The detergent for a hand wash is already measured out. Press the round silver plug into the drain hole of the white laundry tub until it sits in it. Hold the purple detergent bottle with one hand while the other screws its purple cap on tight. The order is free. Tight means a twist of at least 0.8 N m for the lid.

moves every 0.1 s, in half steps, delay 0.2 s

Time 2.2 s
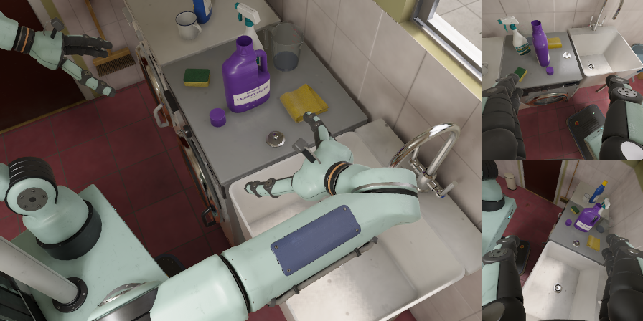C558 R511670355457561567571477567152t500408677i515590678m485590678e463624266 L400685437574566513527488405153t500592677i515409678m485409678e287640364

hold
R500504503t500504500i500497500m500497500 L503502500502502501500t500496500i500504500m500504500
R501512511497502500500t500507500i500493500m500493500 L504504501503504503500t500493500i500508500m500508500
R499524527492506501500t500509500i500490500m500490500 L511510506506506505500t500490500i500510500m500510500
R499538543486510502500t500510500i500490500m500490500 L515516510511510509500t500490500i500510500m500510500
R498554557482516501500t500509500i500490500m500490500 L521522512514516511500t500491500i500510500m500510500
R496568572477520500500t500507499i500490499m500490499 L527528514518520512500t500493500i500510500m500510500
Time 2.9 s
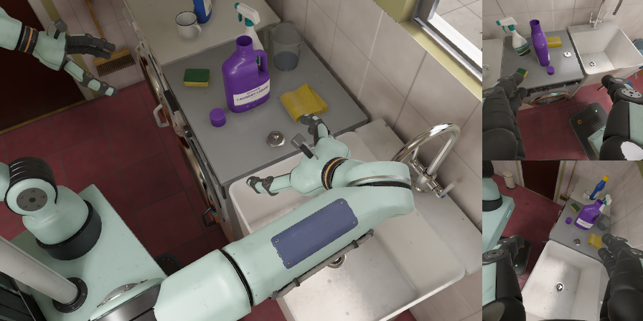C558 R511675360460565565574481565138t500419677i515579679m485579679e464624268 L402687438572568513523494403138t500581677i515421678m485421678e289638367

R496574579474520500500t500506499i500490499m500490499 L532532515522522515500t500494500i500510500m500510500
R497576580474522500500t500506500i500490500m500490500 L533532516520524516500t500494500i500510500m500510500
R497576580477524500500t500507500i500490500m500490500 L533532516520524516500t500493500i500511500m500511500
R497576580478524498500t500508500i500489500m500489500 L530532517519524515500t500493500i500511500m500511500
R497576580478524495500t500508500i500489500m500489500 L530532517519524515500t500492500i500510500m500510500
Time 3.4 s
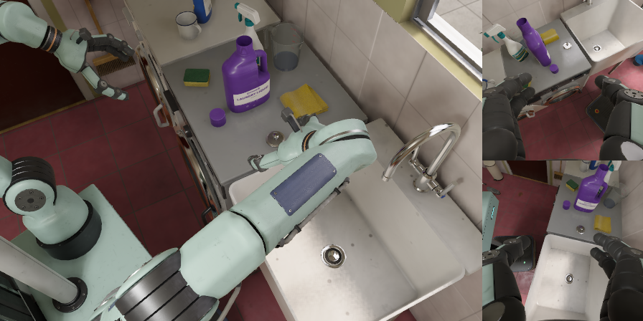C558 R510695381470578555585496553111t500430677i515563678m485563678e471626279 L410696442565576511501514401110t500570677i515437678m485437678e297632378

R496576582478526495500t500509500i500489500m500489500 L532532518517526517500t500492500i500504500m500504500
R496576582480526497500t500509500i500489500m500489500 L533532516517526517500t500491500i500504500m500504500
R497576580481526495500t500509500i500488500m500488500 L530532517519526515500t500492500
R497576580482528493500t500509500i500489500m500489500 L530532517517528514500t500497500i500506500m500506500
R496576582482528493500t500508500i500495500m500495500 L530532517514528514500t500503500i500501500m500501500
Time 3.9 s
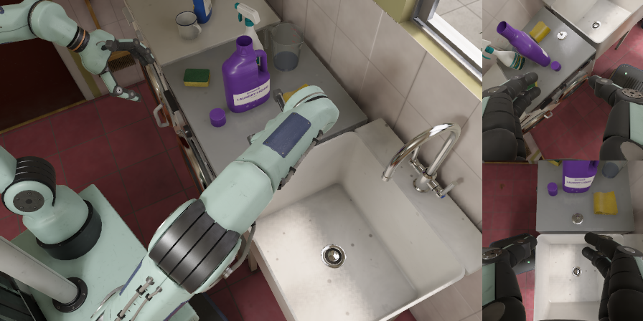C558 R510714400482588545594502534083t500442677i515548678m485548678e476629294 L418704447556582510476527407090t500558677i515446678m485446678e308628387

R496578582482528493500t500509500i500496500m500496500 L532532518514528514500t500500499
R499578581483528492500t500510500 L533532516516528515500i500501500m500501500
R497578580485528490500t500502500i500497500m500497500 L532532515513528516500t500489499i500507499m500507499
R497578577486526492500t500509498i500491498m500491498 L532532515512528514500t500499500i500499500m500499500
R498580576489526491500t500502500i500499500m500499500 L532532518513528513500t500500501
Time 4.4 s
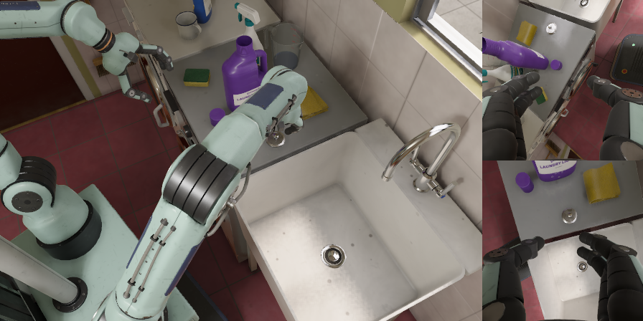C558 R509737424498595531600500507060t500456677i515539678m485539678e475639328 L427714451545589508446534423081t500554676i515451678m485451678e327623398

R501584572490524490500t500504500i500499500m500499500 L530532517513528513500t500502500
R502582561492520491500t500500501i500504501m500504501 L528528513510526513500
R502576548493514492500 L524526512508524512500
R505566532497510495500 L520520511507520508500
R505554519 L515516507505516507500
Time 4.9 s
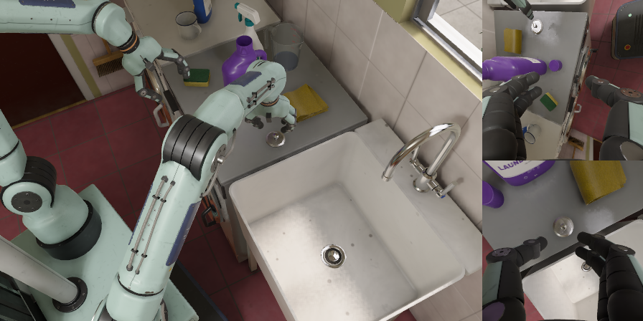C558 R509757440508597521599494489054t500460676i515537678m485537678e469652350 L434722455537593506426533442083t500554676i515448678m485448678e341622403

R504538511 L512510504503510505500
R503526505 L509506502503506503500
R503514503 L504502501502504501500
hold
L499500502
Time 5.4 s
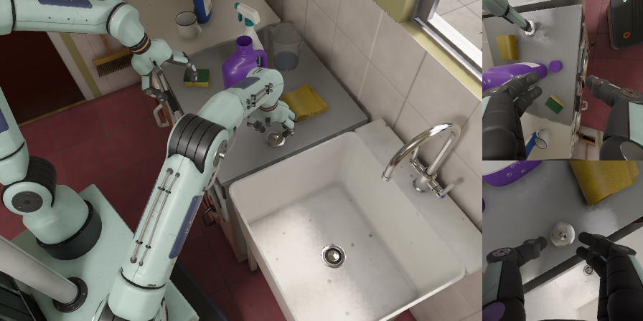C558 R511769444511597520599492486056t500460677i515538678m485538678e469662358 L438725457533594506418531452083t500553676i515448678m485448678e349622406

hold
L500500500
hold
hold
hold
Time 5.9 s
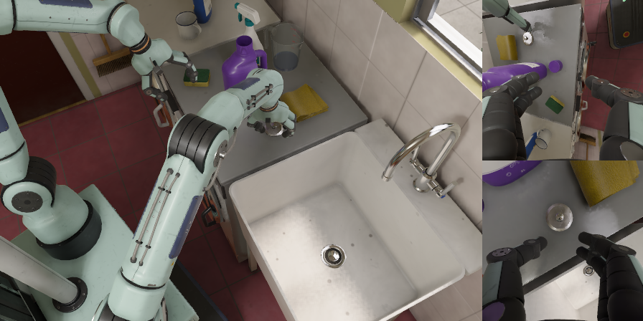C558 R511769445511597520599492486056t500460677i515538678m485538678e469662358 L438725457532594506418531452083t500553676i515448678m485448678e349622406

hold
R499502507500496500500t500501500i500499500m500499500
R497502516498492499500t500505500i500496500m500496500
R497504529497486497500t500504500i500497500m500497500
R497504542498480496500t500511497i500491498m500491498
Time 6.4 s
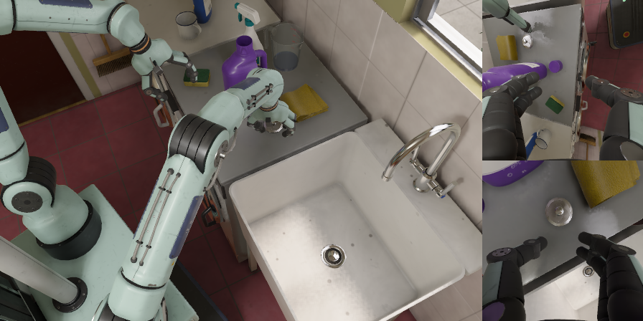C558 R510769445510597520599492488055t500460677i515537678m485537678e469663359 L438725457532594506418531452083t500553676i515448678m485448678e349622406

R497508542500480497500t500502500i500498500m500498500
R498506537500482497500t500506499i500495499m500495499
R500504526500488497500t500497501i500502501m500502501
R499502514501494498500t500497501
R499500507
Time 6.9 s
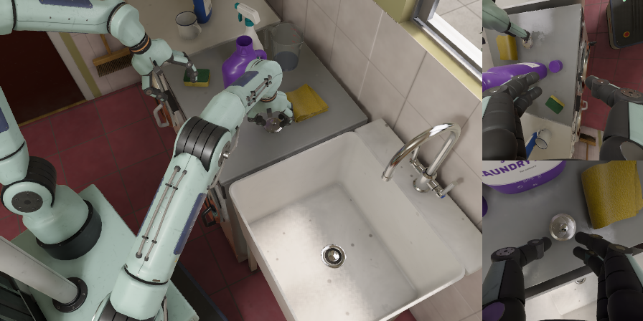C558 R510771456510598520599489505040t500469676i515531677m485531677e469673365 L438725457532594506418531452083t500553676i515448678m485448678e349622406

R500498503500498500500
R500500500
hold
R500500500t500502500i500498500m500498500
R500504503t500505500i500495500m500495500
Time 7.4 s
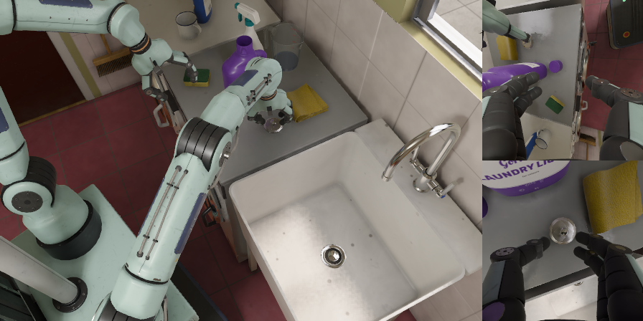C558 R510771457510597520599489506045t500465677i515533678m485533678e470674366 L438725457532594506418531452083t500553676i515448678m485448678e349622406

R501510508t500505500
R500520516t500505500i500495500m500495500
R501530521t500505500i500495500m500495500
R502534517t500506498i500496499m500496499
R502530510t500501500i500499500m500499500
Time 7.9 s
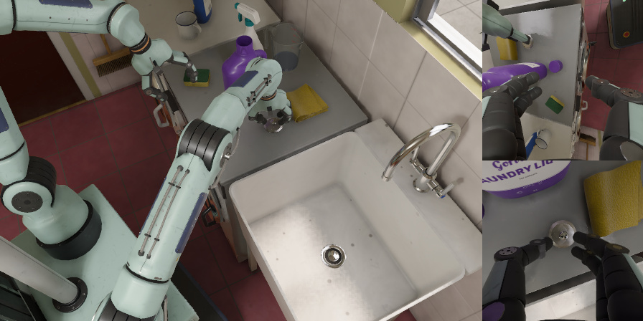C558 R510775460510598520599489506032t500472677i515526678m485526678e470680368 L437725457532594506418531452083t500553676i515448678m485448678e349622406

R502520504t500503499i500498499m500498499
R500512503t500508498i500493499m500493499
Rt500500501i500499500m500499500
Rt500504499i500497499m500497499
Rt500495502i500503501m500503501
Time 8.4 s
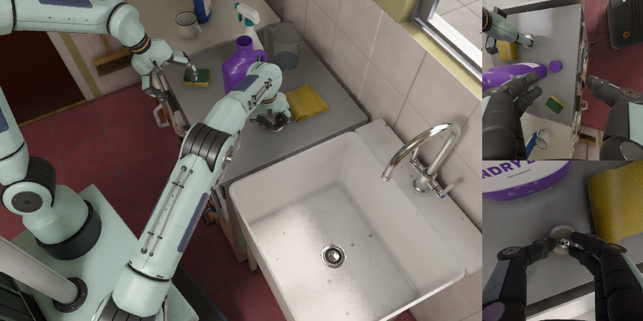C558 R510780461510597520599489506020t500479675i515521677m485521677e470684370 L437725457532594506418531452083t500553676i515448678m485448678e349622406

R503504500t500495502
Rt500498501i500501501m500501501
Rt500503501i500496501m500496501
hold
Rt500504501i500495500m500495500
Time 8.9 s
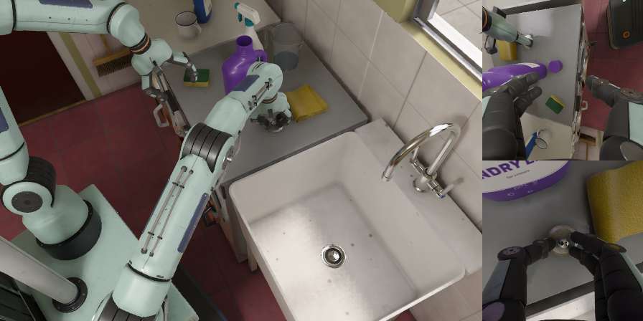C558 R510779461509597520599489506022t500477676i515522678m485522678e470684370 L437725457532594506418531452083t500553676i515448678m485448678e349622406

Rt500505500i500494500m500494500
Rt500506500i500499500m500494500
Rt500506499i500499499m500494499
Rt500506499m500499499
Rt500501499i500498499m500498499
